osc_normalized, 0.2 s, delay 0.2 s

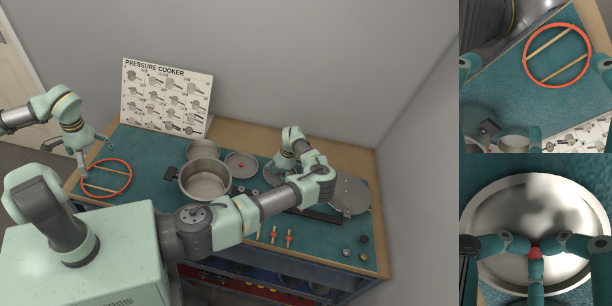R 365 -643 12, 0 1 -100, -49 87 0, 11, tips 0 -15 131, 11 7 131, -11 7 131. L 441 55 227, 0 0 -100, 57 82 0, 130, tips 0 73 147, 63 -36 147, -63 -37 147. Base. Camera -232 -177 976, 60 -23 -76, -28 -96 7

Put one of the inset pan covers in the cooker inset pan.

[-0.005, 0.064, 0.160, 0.000, 0.000, 0.000, 0.84, 0.000, 0.000, 0.000, 0.000, 0.000, 0.000, 0.000, 0.000, 0.000, 0.000, 0.000, 0.000, 0.000, 0.000, 0.000, -0.84, 0.000, 0.000, 0.000, 0.000, 0.000, 0.000, 0.000, 0.000, 0.000, 0.000, 0.000, 0.000]
